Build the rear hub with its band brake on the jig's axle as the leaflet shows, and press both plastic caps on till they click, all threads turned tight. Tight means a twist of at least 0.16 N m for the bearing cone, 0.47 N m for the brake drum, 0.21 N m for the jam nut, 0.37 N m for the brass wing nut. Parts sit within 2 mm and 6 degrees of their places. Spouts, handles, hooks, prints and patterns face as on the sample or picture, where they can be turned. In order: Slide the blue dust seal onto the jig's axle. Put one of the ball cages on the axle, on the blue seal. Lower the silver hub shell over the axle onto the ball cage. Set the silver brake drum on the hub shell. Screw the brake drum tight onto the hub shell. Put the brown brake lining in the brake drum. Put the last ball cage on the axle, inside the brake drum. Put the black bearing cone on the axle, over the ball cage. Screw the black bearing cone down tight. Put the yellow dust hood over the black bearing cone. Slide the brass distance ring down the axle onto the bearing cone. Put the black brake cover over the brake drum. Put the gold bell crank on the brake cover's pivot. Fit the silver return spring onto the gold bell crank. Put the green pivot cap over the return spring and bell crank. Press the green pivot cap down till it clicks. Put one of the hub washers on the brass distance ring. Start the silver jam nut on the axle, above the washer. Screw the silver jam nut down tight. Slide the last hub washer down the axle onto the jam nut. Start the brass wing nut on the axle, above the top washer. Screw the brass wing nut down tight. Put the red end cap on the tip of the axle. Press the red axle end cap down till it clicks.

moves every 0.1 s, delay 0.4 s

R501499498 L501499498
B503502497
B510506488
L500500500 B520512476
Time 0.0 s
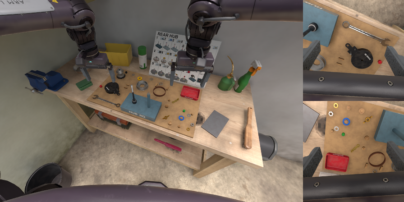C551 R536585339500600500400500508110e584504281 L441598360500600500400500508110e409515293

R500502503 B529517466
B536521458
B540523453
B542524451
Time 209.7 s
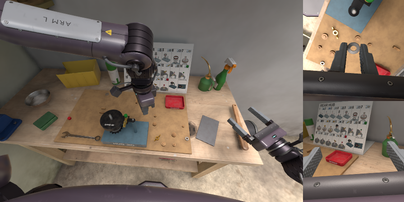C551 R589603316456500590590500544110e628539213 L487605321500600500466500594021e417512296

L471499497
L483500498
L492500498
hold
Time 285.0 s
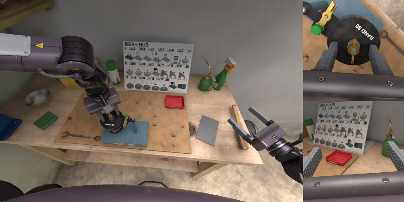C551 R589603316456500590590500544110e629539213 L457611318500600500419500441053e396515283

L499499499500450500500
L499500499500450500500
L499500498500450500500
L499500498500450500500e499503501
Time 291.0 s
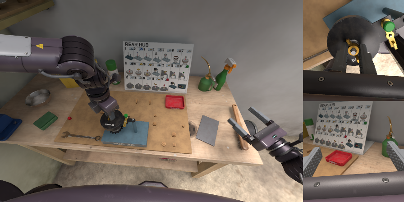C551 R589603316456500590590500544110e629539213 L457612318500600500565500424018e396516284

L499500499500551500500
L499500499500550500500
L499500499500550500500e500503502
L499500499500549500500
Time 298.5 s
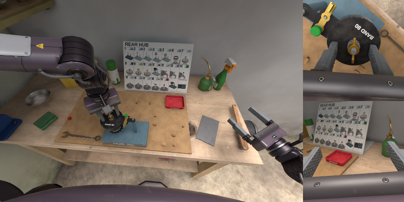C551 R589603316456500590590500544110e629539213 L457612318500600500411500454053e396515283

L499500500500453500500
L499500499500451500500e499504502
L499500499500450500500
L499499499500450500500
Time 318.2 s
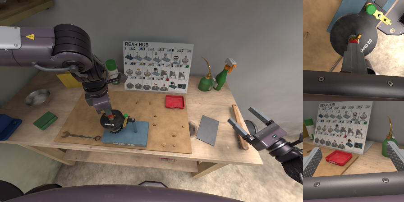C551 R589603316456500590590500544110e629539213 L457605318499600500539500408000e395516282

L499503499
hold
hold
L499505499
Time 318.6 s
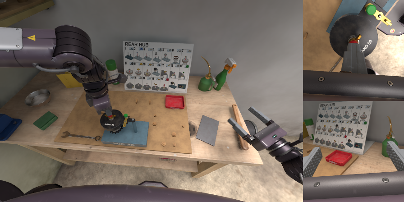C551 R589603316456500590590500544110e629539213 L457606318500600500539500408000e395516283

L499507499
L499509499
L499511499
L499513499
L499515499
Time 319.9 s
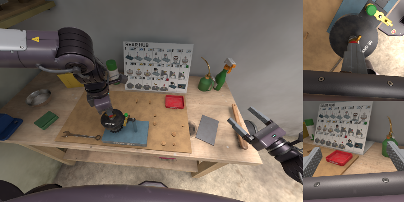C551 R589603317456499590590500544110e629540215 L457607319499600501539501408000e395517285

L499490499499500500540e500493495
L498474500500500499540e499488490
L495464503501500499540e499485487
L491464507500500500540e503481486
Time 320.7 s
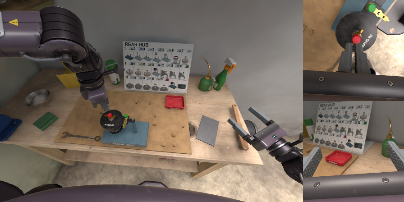C551 R589602316456500590590500544110e629539213 L455594320500600500539500408019e395510278

L495494503500500500540
L498498499500500500533
hold
hold
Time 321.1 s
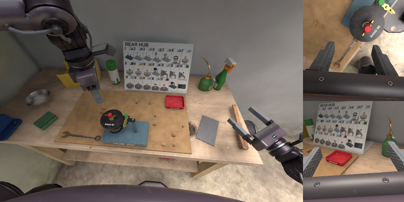C551 R589603316456500590590500544110e629539213 L451584326500600500539500408077e396507274

hold
hold
hold
hold
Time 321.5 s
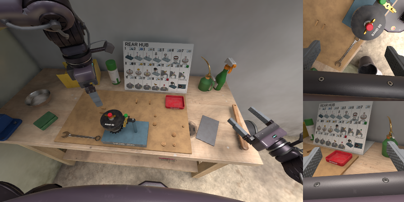C551 R589603316456500590590500544110e629539213 L450584326500600500539500408110e396507275

hold
hold
hold
hold
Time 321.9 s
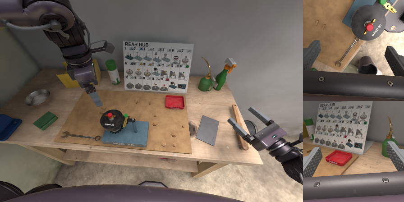C551 R589603316456500590590500544110e629539213 L450584326500600500539500408110e396507275

hold
hold
hold
hold
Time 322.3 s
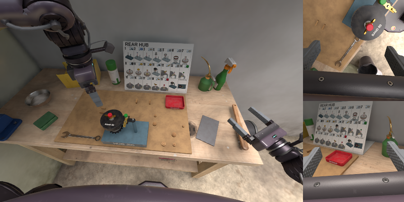C551 R589603316456500590590500544110e629539213 L450584326500600500539500408110e396507275

done
